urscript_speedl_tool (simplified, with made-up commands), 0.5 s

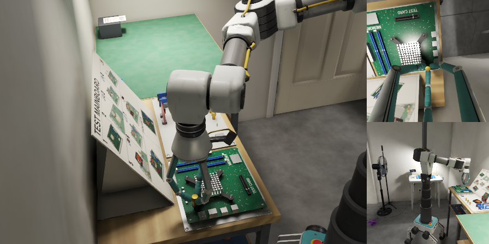R -8 625 539, 0 100 0, -42 0 -91, 10, tips 0 -11 199, 10 6 199, -10 6 199. Camera 681, -3 60 80, 100 6 0

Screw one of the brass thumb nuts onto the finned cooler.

speedl(in_tool([-0.001, -0.002, 0.000, 0.00, 0.00, 2.06]), a=5)
rq_move(255)
set_thumb([0.000, 0.000, 0.000])
set_index([0.000, 0.000, 0.000])
set_middle([0.000, 0.000, 0.000])
